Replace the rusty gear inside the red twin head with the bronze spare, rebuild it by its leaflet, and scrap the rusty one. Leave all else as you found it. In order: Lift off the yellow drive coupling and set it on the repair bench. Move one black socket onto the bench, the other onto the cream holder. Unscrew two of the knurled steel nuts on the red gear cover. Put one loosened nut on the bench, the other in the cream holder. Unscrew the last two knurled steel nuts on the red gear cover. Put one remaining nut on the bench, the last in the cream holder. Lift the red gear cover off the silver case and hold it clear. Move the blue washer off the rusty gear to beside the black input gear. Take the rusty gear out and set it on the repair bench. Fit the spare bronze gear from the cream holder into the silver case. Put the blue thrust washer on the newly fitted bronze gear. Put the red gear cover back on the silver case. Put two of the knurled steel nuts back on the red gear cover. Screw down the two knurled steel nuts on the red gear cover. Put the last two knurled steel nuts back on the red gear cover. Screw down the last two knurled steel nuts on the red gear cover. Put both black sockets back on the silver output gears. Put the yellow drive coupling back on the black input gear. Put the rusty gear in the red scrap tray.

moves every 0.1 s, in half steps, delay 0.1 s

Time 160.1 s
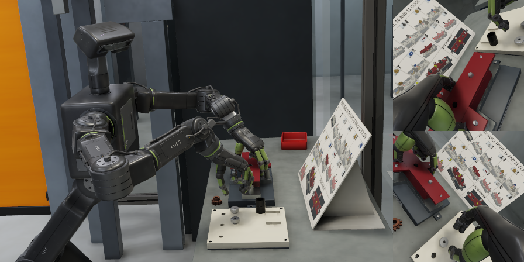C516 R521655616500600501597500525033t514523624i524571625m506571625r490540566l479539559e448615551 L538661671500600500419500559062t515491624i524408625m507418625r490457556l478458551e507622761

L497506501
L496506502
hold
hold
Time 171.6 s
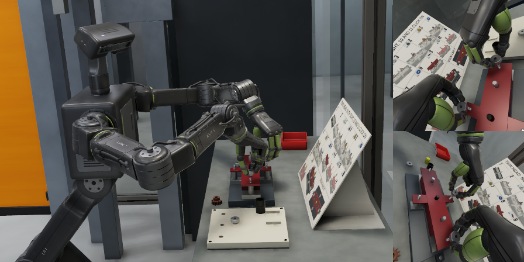C516 R535650640500600501577500564017t516531624i524564625m506562625r490543556l478541551e471615565 L552648670500600500435500576016t515470624i523439625m506439625r490457556l478458551e508616759

R498502503500486500500 L497502501500486500500
R498502503500480500500 L499502502500480500500
R499504502500472500500 L499504502500472500500
R499506502500468500500 L499504502501466498500
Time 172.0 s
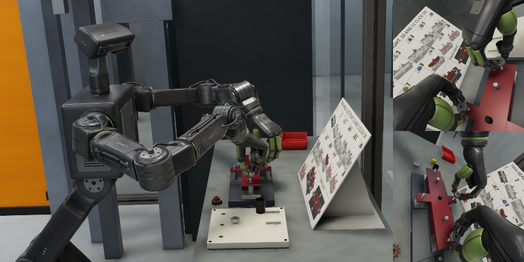C516 R535651640500600500570500571017t516531624i524564625m506562625r490543556l478541551e472616565 L552649670500600500429500570016t515470624i523439625m506439625r490457556l478458551e508616758

R497506501500466500500 L497504501501466498500
R497506501500466500500t500511497 L497508501500466500500
R499506502500466500500 L499510502500464500500
R499506502500464500500e515506514 L498512503500464500500
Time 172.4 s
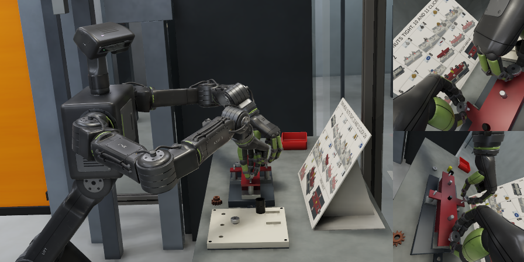C516 R535653640500600500547500588017t515531624i524564625m506562625r490543556l478541551e474619567 L552650670501600500411501546016t513470624i523439625m506438625r490457556l478458551e509616754

R500506500500464500500 L496514502500466500500t505481494i499509497
R500506500500466500500 L497516501502466501500
R499506502499470502500 L497516501502468501500
R497494501500510500500 L501494503500510500500
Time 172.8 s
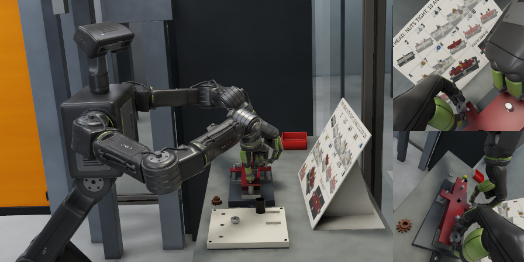C516 R535654640500600500525500597017t514531624i524563625m506562625r490543556l478541551e476620569 L552652670501600500403501525016t513470624i524440625m506438625r490457556l478458551e510616751

hold
L499488504499510497500
R499498502
hold
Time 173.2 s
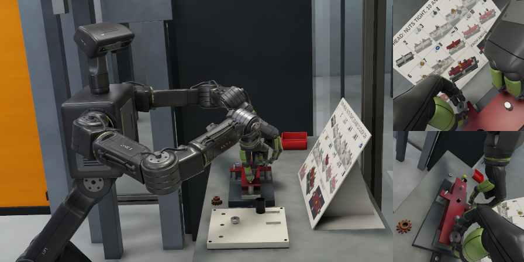C516 R535654640500600500529500596017t514531624i524563625m506562625r490543556l478541551e475620569 L552651670501600500404501529016t516471624i524439625m506440625r490457556l478458551e510616752

hold
hold
R499502502t503511497
R499504502
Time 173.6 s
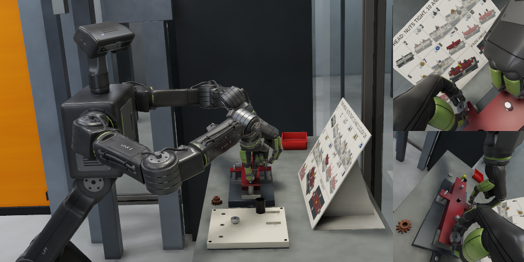C516 R535654640499600500529500596017t514531624i524563625m506562625r490543556l478541551e475620569 L552651670501600500404501529016t516471624i524439625m506440625r490457556l478458551e510616752

R499506502
hold
R497500501
Rt501512496 Lt501480493m500506497
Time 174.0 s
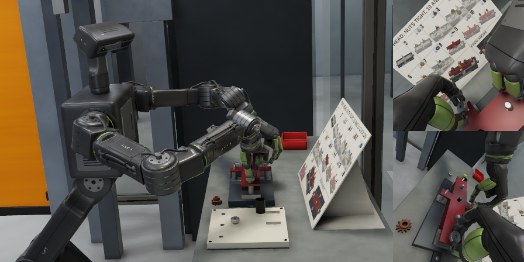C516 R535655640499600501529500596017t516531624i524563625m506562625r490543556l478541551e475620569 L552651670501600500404501529016t516471624i524439625m506440625r490457556l478458551e510616752

hold
Rt501514496i499491497m500495498
Rt501512497i499492498m500496499
Rt501514496i498491497m500495498 L497498501
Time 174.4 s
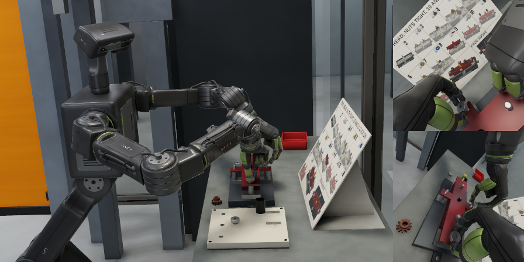C516 R535655640500600501529500596017t515531623i524563625m506562625r490543556l478541551e475620569 L552651670501600500404501529016t515470624i524439625m506439625r490457556l478458551e510616752

Rt502516495i498490497m500494498 L496500499
Rm500493497 L497504501
L497508501
L497510501t501482494
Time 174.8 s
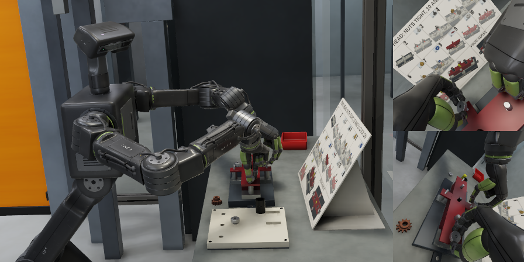C516 R535655640499600501529500596016t515531624i524563625m506562625r490543556l478541551e475620569 L552652670501600500404501529016t515470624i524439625m506439625r490457556l478458551e510616752

L499508502
L499502502
hold
hold
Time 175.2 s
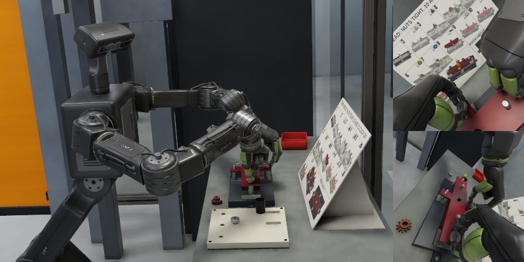C516 R535655640500600500529500596016t515531624i524563625m506562625r490543556l478541551e475620569 L552654670501600500404501529016t515470624i524439625m506439624r490457556l478458551e510617752

R499500502500520500500 L499498502500524500500
R497500501500540500500 L499498502500550500500
R497500501500558500500 L499498502500572500500
R497500501500570500500 L501500503500586500500
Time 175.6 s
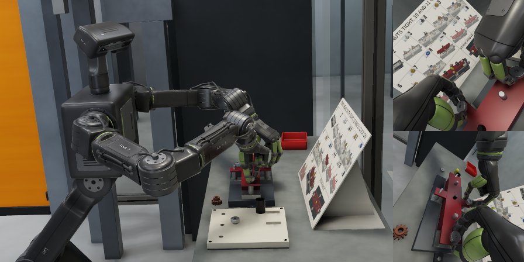C516 R535655640499600500547500588016t515531623i524563625m507562625r490543556l478541551e473620567 L552653670501600500414501552016t515470624i524439625m506439625r490457556l478458551e509618755

R497500501500574500500 L501500503500590500500
R499500502500576500500e499488497 L501498503500592500500
R499500502500574500500 L501500503500592500500
R499500502500574500500 L501500503500590500500
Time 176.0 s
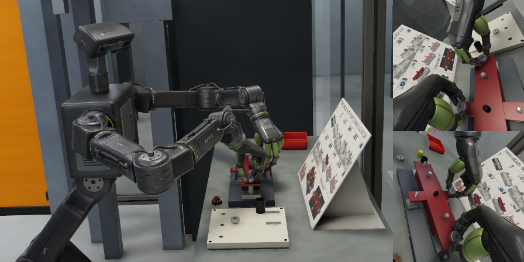C516 R535655640500600501587500550016t515531624i524563625m507562624r490543556l478541551e471618565 L552653670501600500466500594016t515470624i524438625m506439625r490457556l478458551e508620758

R498500503499576502500 L501498503502592501500
R498500503499574502500 L501498503502592501500
R499500502500566500500e539494540 L501498503499582502500
R499500502498554499500t502515495i498492497m499495498 L501498503499566502500t501485496i498510497m499507498
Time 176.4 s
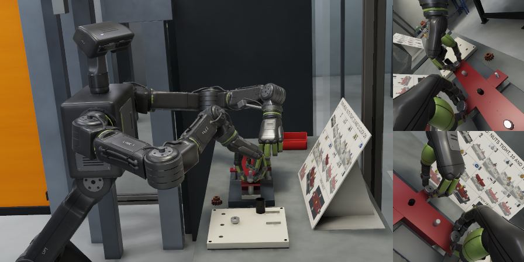C516 R535655640499600501600501497016t515531624i524563625m507562624r490543556l478541551e477617570 L552653669501600500533500595016t515469623i524438625m506438625r490457556l478458551e511620745

R499498502497534501500t501506498i499497499m500498499 L501498503500542500500t500494499i499504499m500503499
R499500502499512502500t500499500i500501500m500501500 Lt500501500i500499500m500499500
R499500502500482500500t500498500i500503500m501503500 L501500503501482498500t499503500i500498500m501497500
R499498502500452500500t500498500i500504500m500504500 L498500503500452500500t499504500i500497500m500497500e498510558
